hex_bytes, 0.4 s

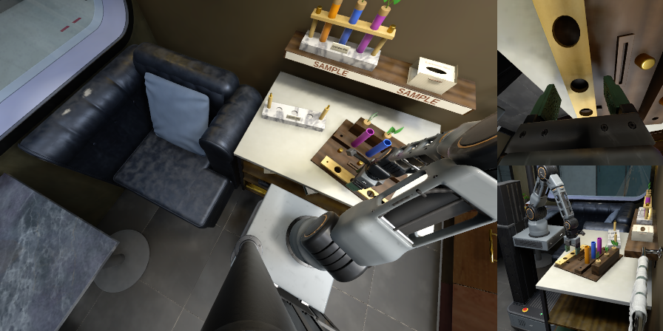R 443 652 195, 0 100 0, 68 0 73, 72. Base. Camera 701, 0 93 37, 100 0 0

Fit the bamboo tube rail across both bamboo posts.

7FF7FD8BE8008008003CB800800800
